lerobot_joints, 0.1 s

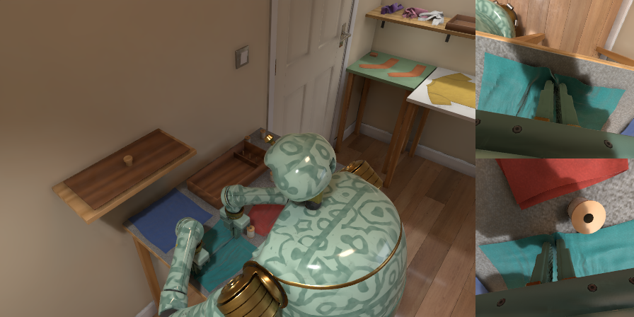R joints 45 21 -54 101 89 -132 15, 444 -102 13, 1 0 -100, -100 0 -1, 8. L joints 46 21 -54 100 89 -131 14, 446 101 13, 0 0 -100, 100 -1 0, 6. Torso joints 277. Base. Camera -173 528 1106, 53 -57 -63, -74 -67 -3
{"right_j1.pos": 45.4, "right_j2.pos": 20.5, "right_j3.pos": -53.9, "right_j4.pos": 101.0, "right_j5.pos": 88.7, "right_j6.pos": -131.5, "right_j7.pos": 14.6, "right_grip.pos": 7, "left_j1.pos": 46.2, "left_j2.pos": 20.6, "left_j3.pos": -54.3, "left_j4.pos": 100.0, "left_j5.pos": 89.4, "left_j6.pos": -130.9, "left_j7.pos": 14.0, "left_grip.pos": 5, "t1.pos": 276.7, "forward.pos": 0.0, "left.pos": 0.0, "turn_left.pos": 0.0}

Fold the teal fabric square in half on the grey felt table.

{"right_j1.pos": 46.2, "right_j2.pos": 20.9, "right_j3.pos": -54.2, "right_j4.pos": 101.8, "right_j5.pos": 90.5, "right_j6.pos": -132.6, "right_j7.pos": 16.2, "right_grip.pos": 8, "left_j1.pos": 47.0, "left_j2.pos": 21.0, "left_j3.pos": -54.7, "left_j4.pos": 100.8, "left_j5.pos": 91.5, "left_j6.pos": -132.1, "left_j7.pos": 15.6, "left_grip.pos": 4, "t1.pos": 276.4, "forward.pos": 0.0, "left.pos": 0.1, "turn_left.pos": 0.0}
